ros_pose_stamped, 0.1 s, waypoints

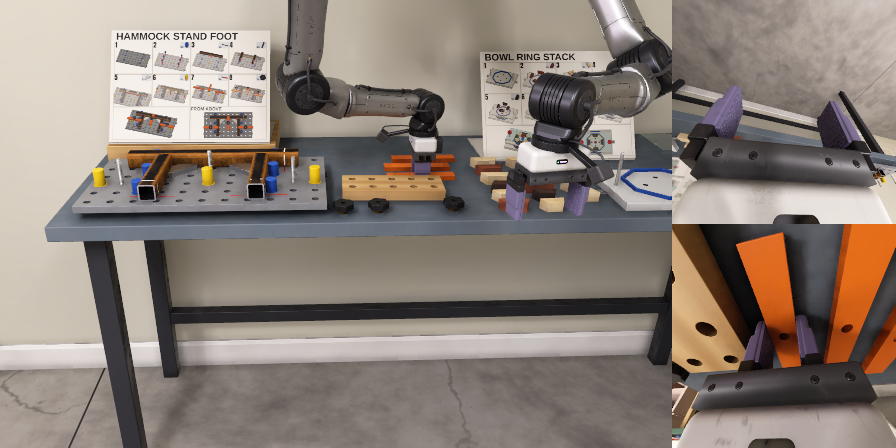R -138 47 16, 0 0 -100, -99 15 0, 30. L 446 49 180, 0 0 -100, 0 -100 0, 94. Base. Camera 1278 -462 593, -88 18 -44, 20 98 0
right_pose: {position: {x: -0.1383, y: 0.0471, z: 0.0156}, orientation: {x: 0.652, y: -0.758, z: 0.001, w: 0.001}}
right_gripper: {position: 0.0299}
left_pose: {position: {x: 0.4460, y: 0.0495, z: 0.1796}, orientation: {x: -1.000, y: 0.000, z: 0.000, w: 0.000}}
left_gripper: {position: 0.0940}
base: {forward: 0.0000, left: 0.0000, turn_left: 0.000}

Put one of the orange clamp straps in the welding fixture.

right_pose: {position: {x: -0.1386, y: 0.0472, z: 0.0165}, orientation: {x: 0.648, y: -0.762, z: -0.001, w: 0.002}}
right_gripper: {position: 0.0004}
base: {forward: -0.0002, left: -0.0004, turn_left: 0.000}
